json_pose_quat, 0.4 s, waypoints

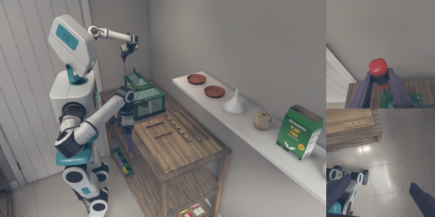R 321 -349 342, 0 0 -100, 0 -100 0, 128. L 321 708 347, -32 64 -69, 90 44 0, 32. Base. Camera 340 -1297 1159, 12 82 -56, 99 -15 0
{"right": {"position": [0.321, -0.349, 0.342], "rotation": [0.000, 1.000, 0.000, 0.001], "gripper": 0.128}, "left": {"position": [0.321, 0.708, 0.347], "rotation": [0.332, -0.486, -0.781, -0.206], "gripper": 0.032}, "base": [0.000, 0.000, 0.000]}

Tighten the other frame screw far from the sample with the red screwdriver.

{"right": {"position": [0.320, -0.349, 0.342]}, "left": {"position": [0.319, 0.701, 0.328], "rotation": [0.341, -0.439, -0.810, -0.187], "gripper": 0.000}}
